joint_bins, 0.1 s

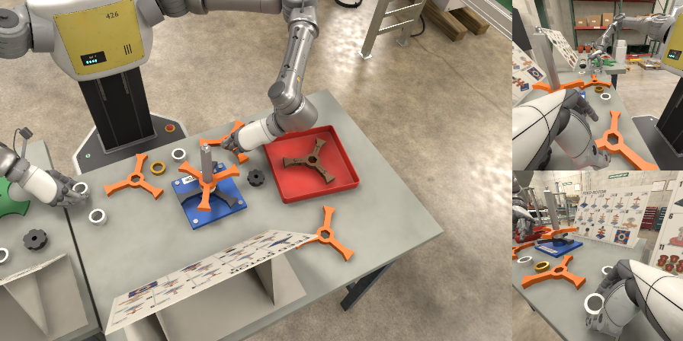R joints 77 91 -101 122 -73 12 -157, 485 -208 17, -14 53 -84, 97 26 0, 21, tips 14 22 134, 17 72 135, 7 47 76, -11 44 68. L joints 82 71 -82 96 148 -72 -40, 529 235 58, -54 -10 -84, -17 99 -1, 38, tips 13 -14 134, 16 -88 136, 7 -47 80, -11 -43 71. Torso joints 554. Base. Camera 1185 -99 997, -47 30 -83, 46 89 6

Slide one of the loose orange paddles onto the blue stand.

131 129 129 129 128 131 130 15 128 128 128 128 128 128 128 128 127 128 128 128 128 128 128 128 128 128 128 94 128 128 128 128 128 128 128 128 128 128 128 128 128 128 128 128
